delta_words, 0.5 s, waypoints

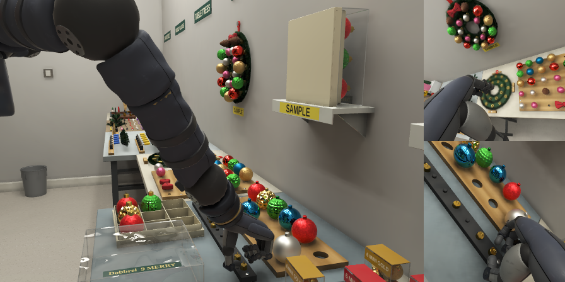R 64 374 667, 0 100 0, 81 0 59, 11, tips 18 29 107, 17 66 107, 6 43 74, -10 40 66, -21 39 59. L -292 -51 1285, 0 100 0, -73 0 -69, 96, tips 15 12 123, 21 -106 124, 4 -106 125, -13 -107 122, -28 -104 102. Base. Camera 377, 0 18 98, 100 0 0

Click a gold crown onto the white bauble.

R down 7 tipaway 0 close 5t500505500i501496501m500500500r500500500l499500500 L right 0 B500500500
